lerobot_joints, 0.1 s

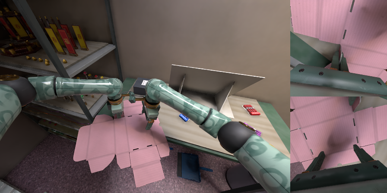R joints 70 1 -69 77 99 -112 -8, 479 73 78, -2 18 -98, 92 39 5, 91. L joints 91 43 -104 95 108 -88 16, 497 233 44, -2 3 -100, -91 -42 0, 2. Torso joints 306. Base. Head 11 43. Camera 160 16 546, 71 14 -69, 19 -98 0
{"right_j1.pos": 69.9, "right_j2.pos": 1.1, "right_j3.pos": -69.4, "right_j4.pos": 77.2, "right_j5.pos": 98.7, "right_j6.pos": -111.7, "right_j7.pos": -8.5, "right_grip.pos": 83, "left_j1.pos": 91.0, "left_j2.pos": 42.5, "left_j3.pos": -103.8, "left_j4.pos": 95.4, "left_j5.pos": 107.8, "left_j6.pos": -88.1, "left_j7.pos": 15.6, "left_grip.pos": 2, "t1.pos": 305.6, "forward.pos": 0.0, "left.pos": 0.0, "turn_left.pos": 0.0, "pan.pos": 10.8, "tilt.pos": 43.3}

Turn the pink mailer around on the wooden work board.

{"right_j1.pos": 69.5, "right_j2.pos": 1.7, "right_j3.pos": -70.0, "right_j4.pos": 79.4, "right_j5.pos": 99.3, "right_j6.pos": -112.7, "right_j7.pos": -11.3, "right_grip.pos": 83, "left_j1.pos": 90.2, "left_j2.pos": 39.9, "left_j3.pos": -102.5, "left_j4.pos": 93.1, "left_j5.pos": 107.8, "left_j6.pos": -89.0, "left_j7.pos": 6.4, "left_grip.pos": 0, "t1.pos": 305.5, "forward.pos": 0.0, "left.pos": -0.1, "turn_left.pos": 0.0, "pan.pos": 10.8, "tilt.pos": 43.3}
